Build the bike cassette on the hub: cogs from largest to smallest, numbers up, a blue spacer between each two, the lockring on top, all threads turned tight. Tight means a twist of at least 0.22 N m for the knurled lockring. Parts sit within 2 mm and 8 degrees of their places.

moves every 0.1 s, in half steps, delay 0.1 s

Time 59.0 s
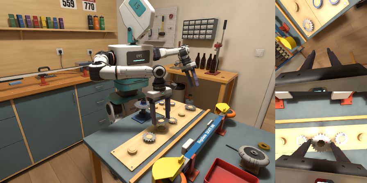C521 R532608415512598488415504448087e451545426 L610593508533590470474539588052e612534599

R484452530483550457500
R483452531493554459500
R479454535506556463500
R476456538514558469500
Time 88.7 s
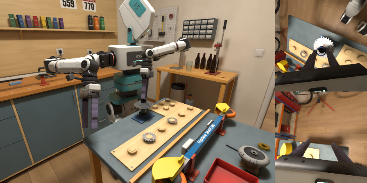C521 R450592374504586449440542567096e385542448 L511593450492596472524529593042e579518507

L500510500513500499500
L500508500504500499500
L499504499501500499500
L499502496504500499500
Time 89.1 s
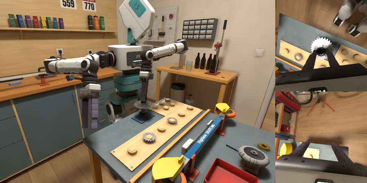C521 R451592374504586449440542567096e385542448 L511595450494598484525517595042e575520504

L499500496509500497500
L500500497511500497500
L500500497513500496500
L500502497513500496500
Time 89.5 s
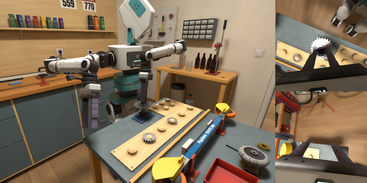C521 R451592374504586449440542567096e385542448 L510596449496599490525511596042e572521502

L500502497509500497500
L500502497507500499500
L500502500506500497500
L500502500504500499500
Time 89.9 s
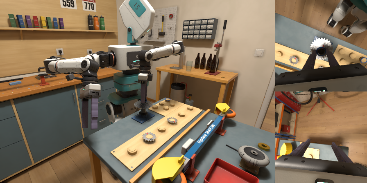C521 R451592374504586449440542567096e385542448 L510596449498600498525502597042e568522500

L500504500
hold
hold
hold
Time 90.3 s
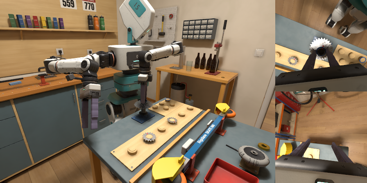C521 R451592374504586449440542567096e385542448 L510597449499600500526500597042e566523500

L500508500
L500512500
L500510500
hold
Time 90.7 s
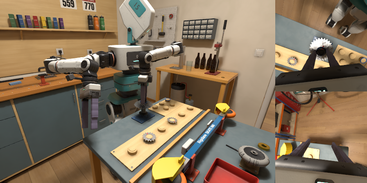C521 R451592374504586449440542567096e385542448 L510598449499600500525500597042e567524499

hold
R500500500500500500484 L500502500500500500510
hold
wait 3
L501500501
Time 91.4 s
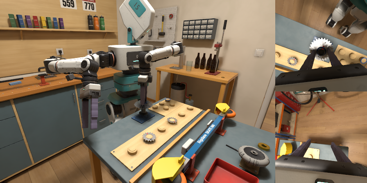C521 R451592374504586449440543567081e385542448 L510598449499600500525500597052e567524499

R511502503 L501496501
R532502510 L501486501
R564506519500498497500e528500472 L514476506493500501500
R595512527500494492500e538502465 L537470517479500504500
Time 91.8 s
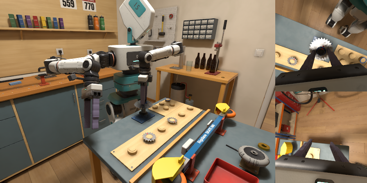C521 R454593375504586449440543567080e386542447 L510597449499600500525500597052e567523500

R610518535501492487500e545504464 L555474527465500504500
R609522533503492486500 L563484530453500504500
R604526532504492487500 L566492536450500504500
R606532533503490489500 L576498546458500500500
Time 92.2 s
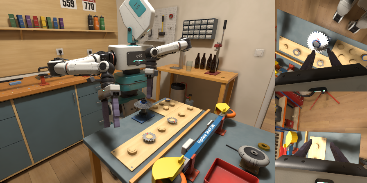C521 R475596381513586451440547565080e396543439 L521592454496597475525525594052e586516512

R612536533509492492500 L592500553470500493500
R604542532530494504500 L601502557486500489500e563496598
R593544529548494517500 L603504556500498486500
R578540525552496522500e639496464 L600506553507496482500
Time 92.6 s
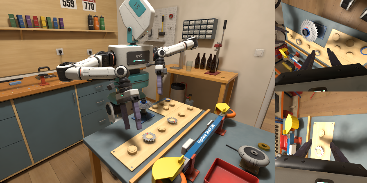C521 R499604388518590461438541567080e413547430 L540591465499588452526546585052e604515534

R562538523549496524500e640500480 L593506551509496480500
R545538517537498520500e615508494 L590506549509498483500
R532544513520498511500 L589504547507498487500
R516540504508500506500 L570504540506498492500
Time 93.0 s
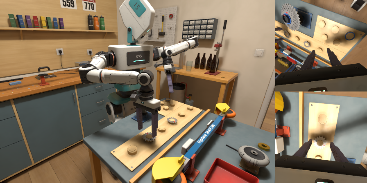C521 R513613393503600497432504573080e442548425 L561592476511589456530539587052e611515551

R506528500 L549500527
R500514497 L527500513
R499506499
L501500501
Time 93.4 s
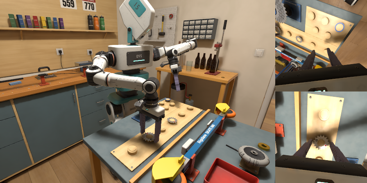C521 R515619394500600501432499573080e447550426 L573593482515590458531536588052e614519564

L500500500
R500500500500500500460
R500500500500500500460
R500500500500500500460
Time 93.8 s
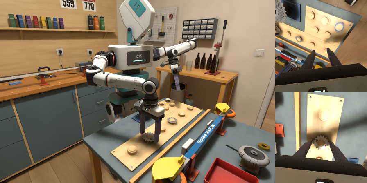C521 R515620394500600500432500573080e447550426 L573593482515590458531536588052e614519564

R500500500500500500460
R500498500500500500490
R500488500499500499490
R500474500499498499490
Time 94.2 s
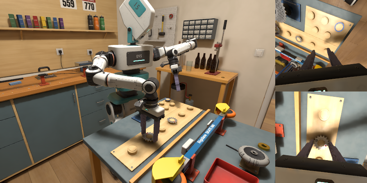C521 R515619394500600500432500573067e447550426 L573593482515590458530536588052e614519564

R497458508487496493500
R498444521473492484500
R496438533465490476500
R495444544462488473500
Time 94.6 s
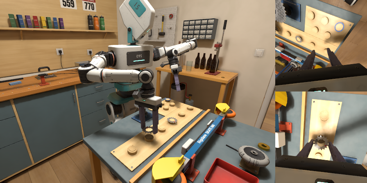C521 R515609397509599486429516569067e439547425 L573593482515590458530536588052e614519564

R497450557458486471500
R497450576466482477500
R494448602483476491500
R491452619496472501500
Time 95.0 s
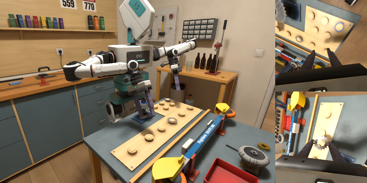C521 R514598411530588463428547552067e420546428 L573593482515590458530536588052e614519564

R488462627504470507500
R488476627510472510500
R489488620511476509500e531480492
R492496598508484509500e531484492
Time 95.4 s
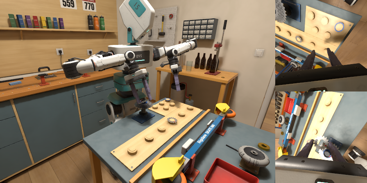C521 R511590437533590471418543537067e420542427 L573593482515590458530536588052e614519564

R494502568506490506500e530494493
R496506538501494504500e521496496
hold
hold
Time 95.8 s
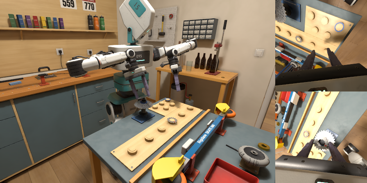C521 R510591450532591475414539533067e426540426 L573593482515590458531536588052e614519564

hold
R501504501506500506500
R501510501513500510500
R501516499518498516500
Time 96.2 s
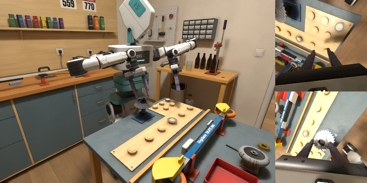C521 R510591450530593478413536534067e427539426 L573593482515590458530536588052e614519564

R500518500521498519500
R500514500517498517500
R500510500513500513500
R500508500
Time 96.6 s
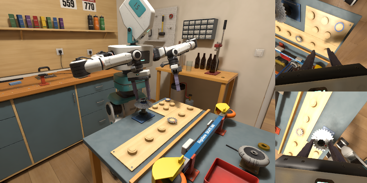C521 R510595450518598491409520537067e430541425 L573593482515590458530536588052e614519564

R500508500501500501500
R501504499501500501500
R504502499501500504500
R504502499503500509500
